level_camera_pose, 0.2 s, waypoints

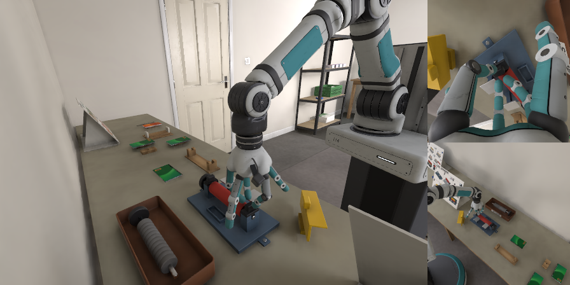R 73 323 422, 1 100 0, -59 1 81, 20, tips 0 -19 145, 93 -30 143, 9 15 145, -10 14 146, -101 -33 139. Base. Camera 421, -2 36 93, 100 6 0
R518581356501600500441501581020t500500500i500500500m500500500r500500500l500500500 B500500500

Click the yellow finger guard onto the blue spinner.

R522577356502600500435501576029t500497501i513496491m503503501r497503501l492497494
